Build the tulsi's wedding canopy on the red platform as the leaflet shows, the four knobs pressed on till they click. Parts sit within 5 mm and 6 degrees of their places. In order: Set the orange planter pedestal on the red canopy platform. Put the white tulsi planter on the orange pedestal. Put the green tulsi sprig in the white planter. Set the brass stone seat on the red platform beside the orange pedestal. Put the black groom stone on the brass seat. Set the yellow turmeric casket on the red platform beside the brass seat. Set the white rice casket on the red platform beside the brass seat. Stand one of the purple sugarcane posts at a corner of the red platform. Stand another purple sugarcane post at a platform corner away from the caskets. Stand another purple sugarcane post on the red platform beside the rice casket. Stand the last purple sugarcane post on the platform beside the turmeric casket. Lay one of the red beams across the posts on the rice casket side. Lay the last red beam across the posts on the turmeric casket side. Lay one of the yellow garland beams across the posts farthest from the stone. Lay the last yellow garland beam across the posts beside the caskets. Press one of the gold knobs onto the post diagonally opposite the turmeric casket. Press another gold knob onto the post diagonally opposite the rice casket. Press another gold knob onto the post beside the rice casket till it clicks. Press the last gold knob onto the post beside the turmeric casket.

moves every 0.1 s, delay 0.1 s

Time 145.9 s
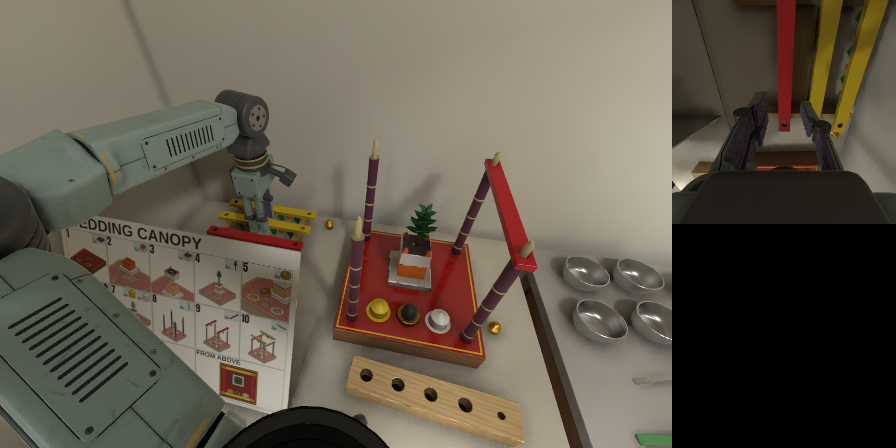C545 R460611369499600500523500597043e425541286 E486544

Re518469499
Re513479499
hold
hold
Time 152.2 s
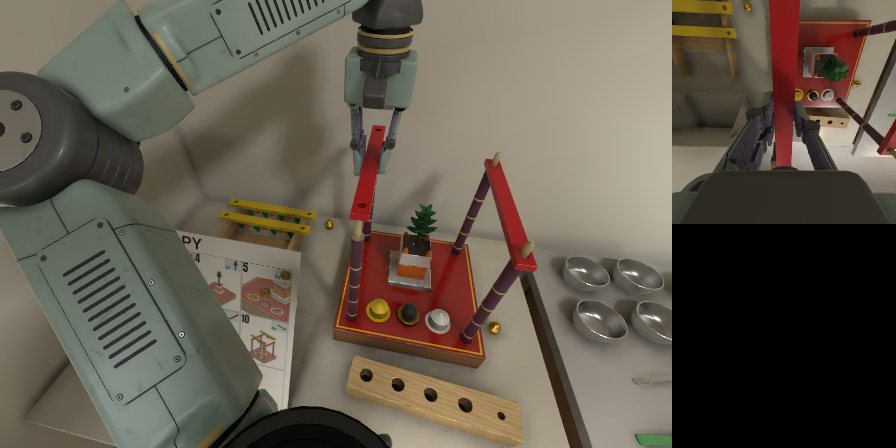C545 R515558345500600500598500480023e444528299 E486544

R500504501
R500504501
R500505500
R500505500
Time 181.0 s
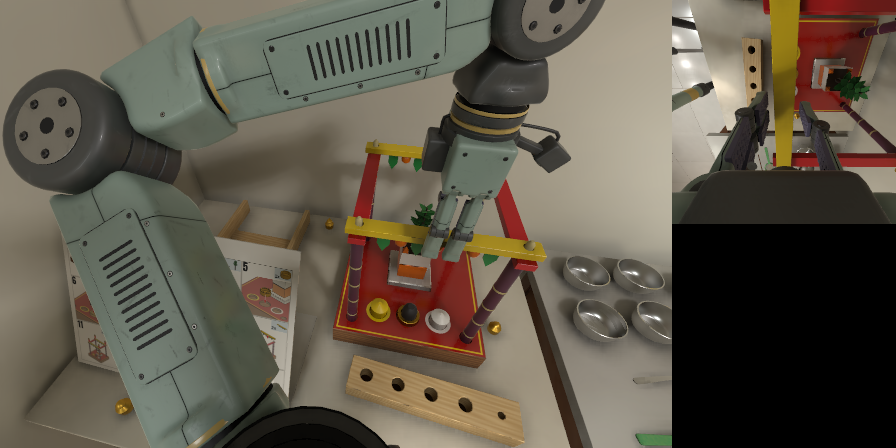C545 R536564313500600500520500598040e450529304 E486544

R487470493500499500504
R471476486
R456489480500499500500
R447505477500498500500
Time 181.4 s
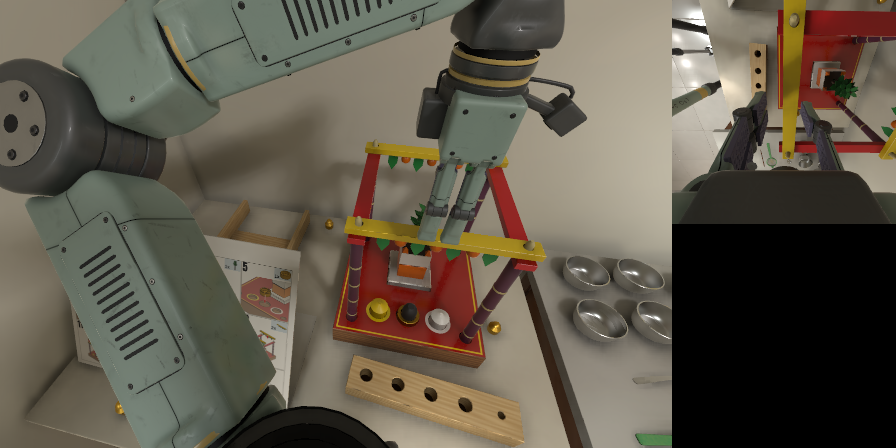C545 R530554310500600500519500598044e447527300 E486544

R444517475e452529468
R444525476499498501500e451525453
R444530477499498501500e451520434
R445532479499497501500e457514417
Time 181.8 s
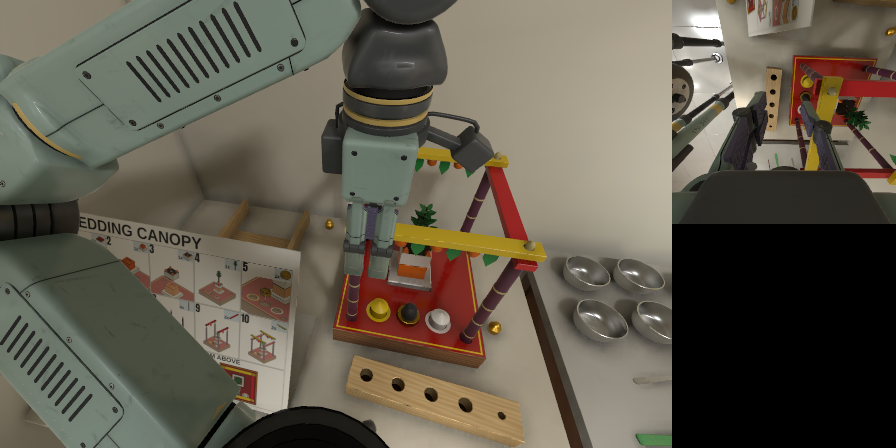C545 R507559300500600501517499599044e427537286 E486544

R446533480499497501500e466512406
R446533483499497501500e477512401
R445533487e490512403
R445533491499497501500e502508410
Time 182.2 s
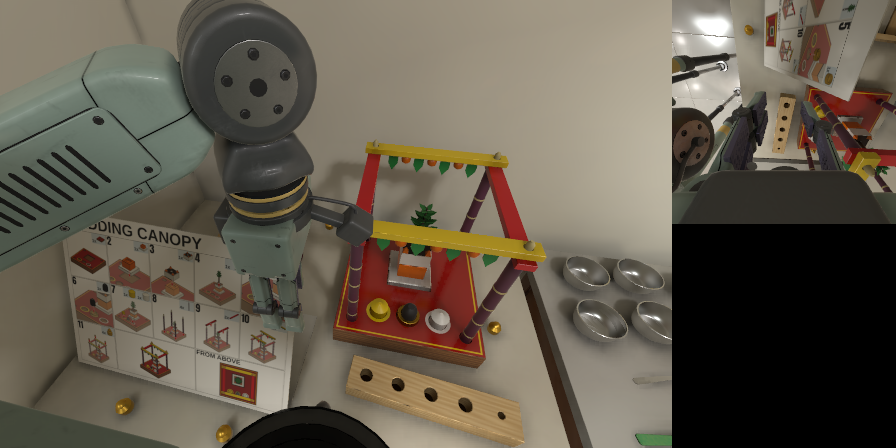C545 R485573292500600501513499599044e412544249 E486544

R443534493500497501500e513504414
R445532496500497501500e514507434
R444533498500497501500e515508449
R445535499500497501500e510515461
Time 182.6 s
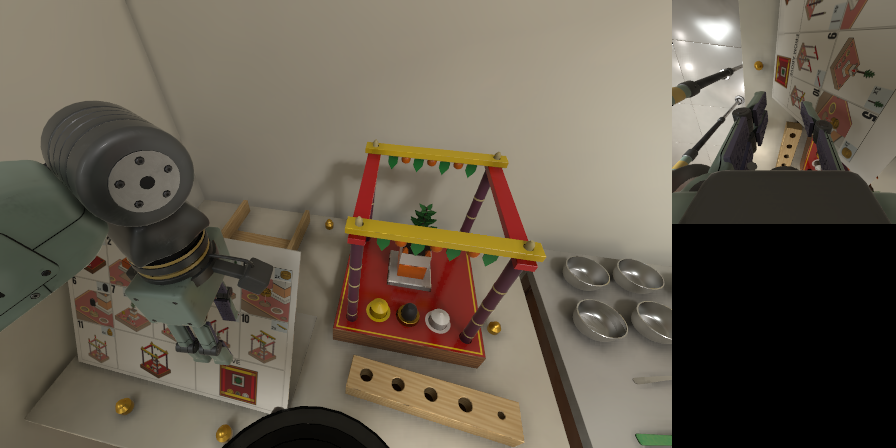C545 R461587289500600500509500600044e415547215 E486544

R444537496500497501500e506525468
R446536493e504531475
R446538491500498501500
R449537490500498501500
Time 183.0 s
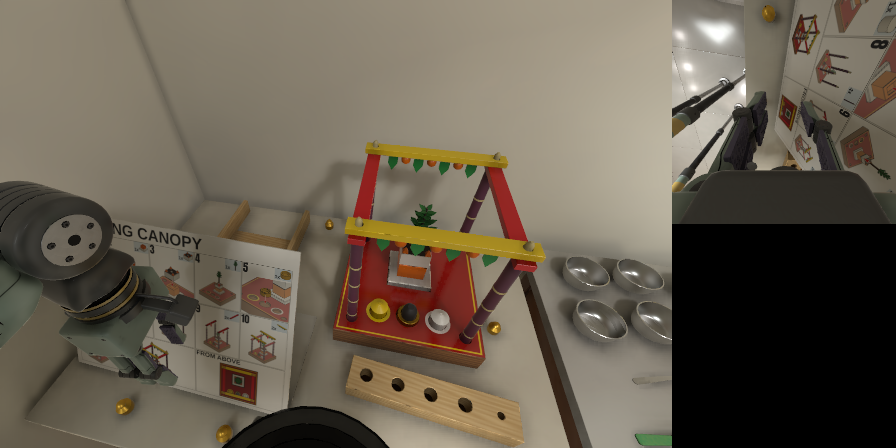C545 R439602287500600500506500600044e419557201 E486544

R454534491500498501500
R459531491
R468525493500499502500
R478518495
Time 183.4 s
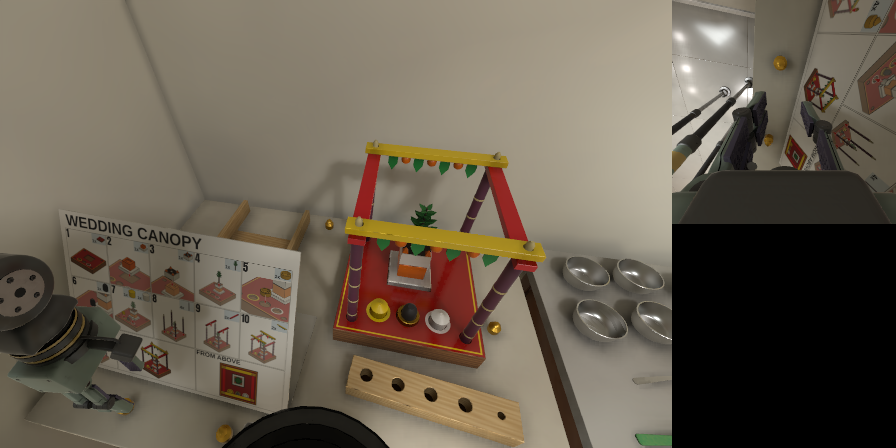C545 R420616283501600500504500600044e421569194 E486544

R485512497500499501500
R492506499
R496503500
hold
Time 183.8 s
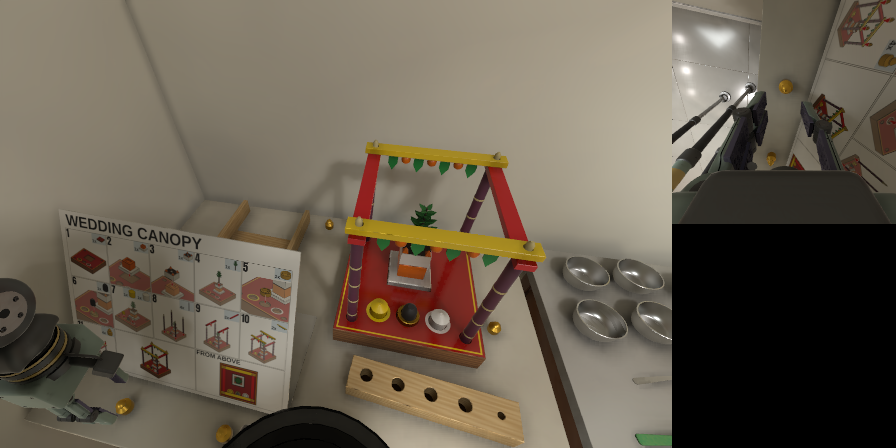C545 R413622281500600500503500600044e422572192 E486544

hold
hold
R498509502
R496519503
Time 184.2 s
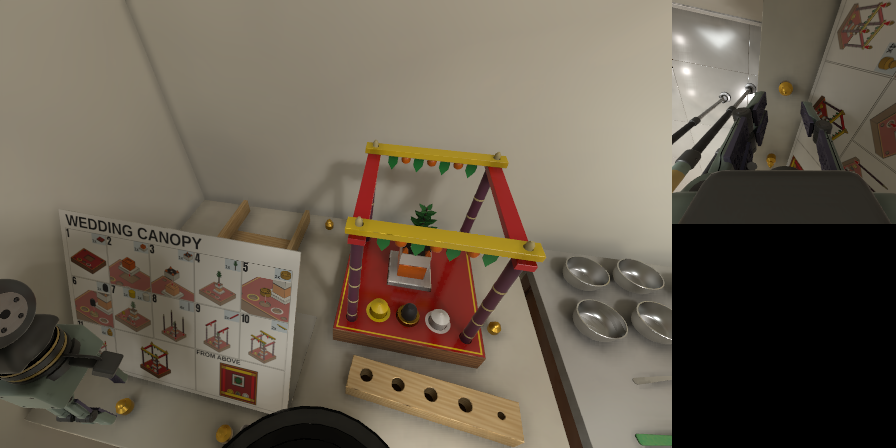C545 R412622281499600500502500600044e422572192 E486544

R496523502
R497521501
R497519501
R498517501
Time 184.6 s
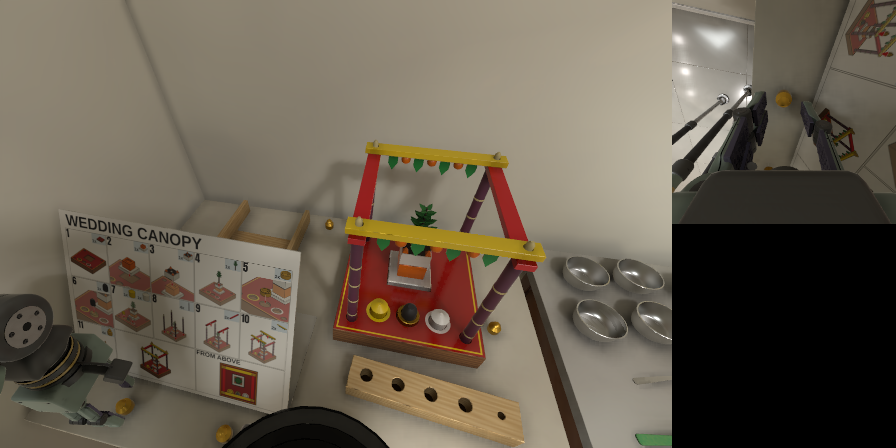C545 R411631282499600500502500600044e421576193 E486544

R499514500
R499512500
R499507500
hold
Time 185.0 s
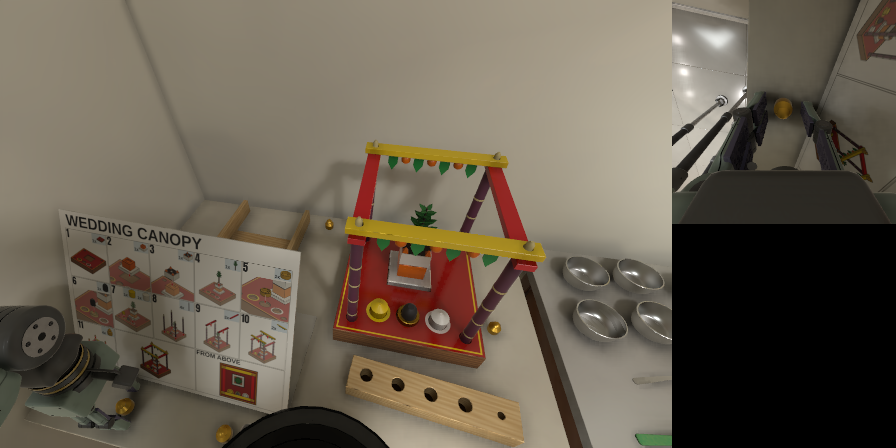C545 R410637282499600500502500600044e421579193 E486544

hold
R500499500500500500460
R500499500500500500460
R500500500500500500460
R500500500500500500460
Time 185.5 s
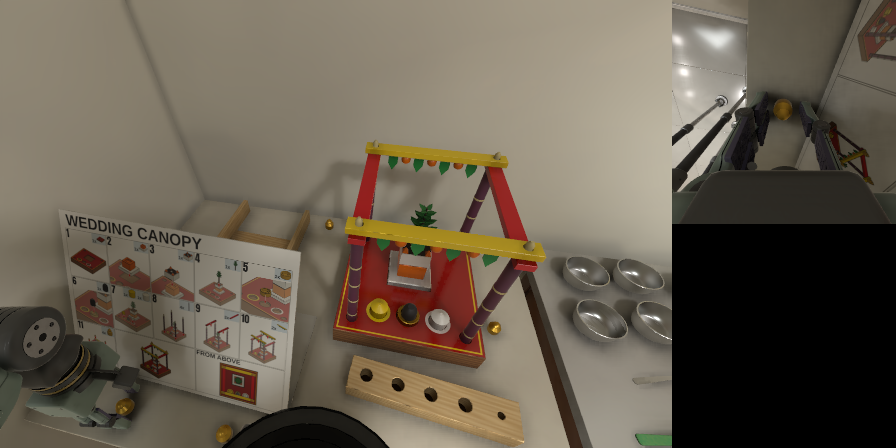C545 R410637282499600500502500600037e421579193 E486544

hold
hold
hold
hold
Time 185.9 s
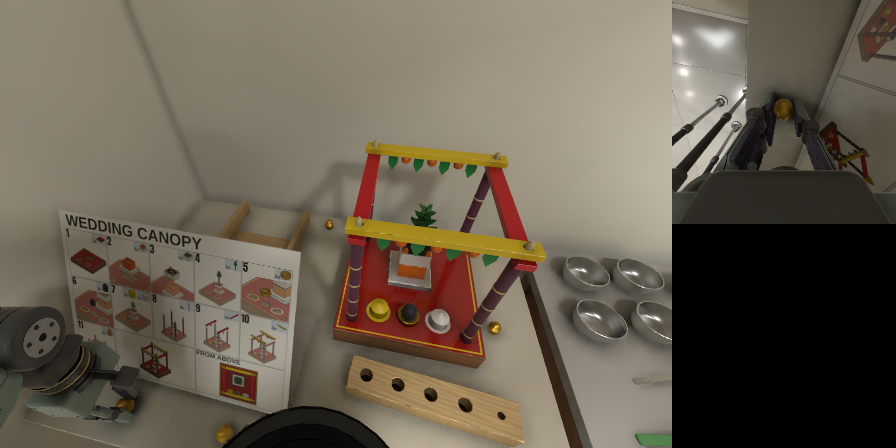C545 R410637282499600500502500600022e421579193 E486544

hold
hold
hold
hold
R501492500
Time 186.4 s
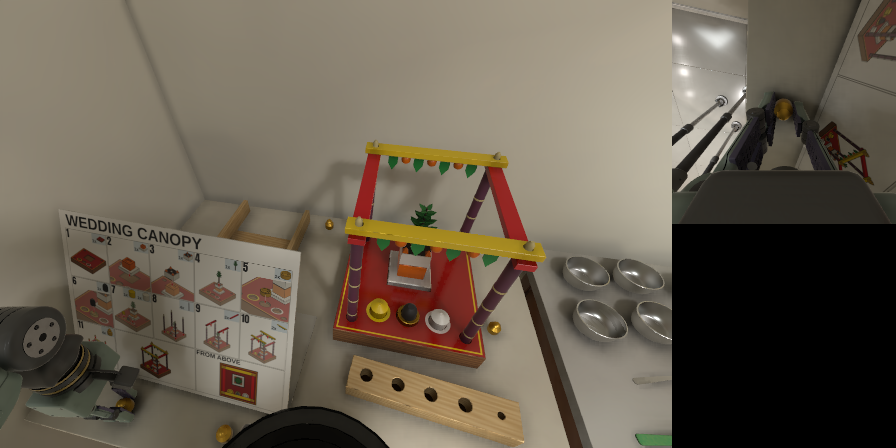C545 R410637282499600500502500600022e421579193 E486544

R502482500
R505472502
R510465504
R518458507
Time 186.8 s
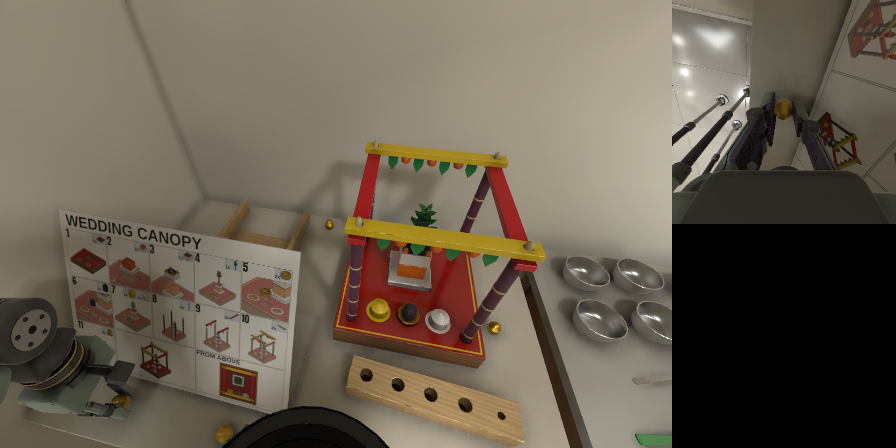C545 R411631283499600500502500600022e421576193 E486544

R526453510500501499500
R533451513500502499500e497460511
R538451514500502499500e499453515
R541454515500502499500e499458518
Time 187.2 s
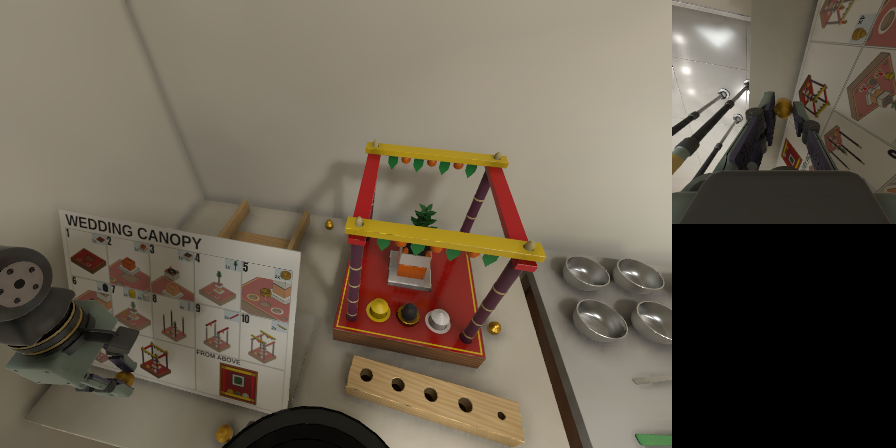C545 R421612286499600500504500600023e420563197 E486544

R543456516500502499500
R544458517500503499500
R547459518500503499500
R548460518500503499500e496473536
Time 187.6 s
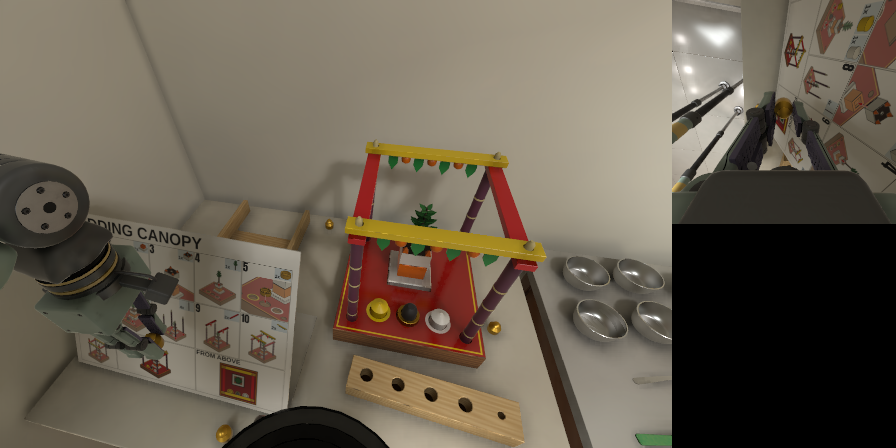C545 R438593293499600500507500600022e419547206 E486544

R549461519500503499500e496475540
R549462519500503499500e491487551
R550463519500503499500e489494561
R550464519500503499500e493494566
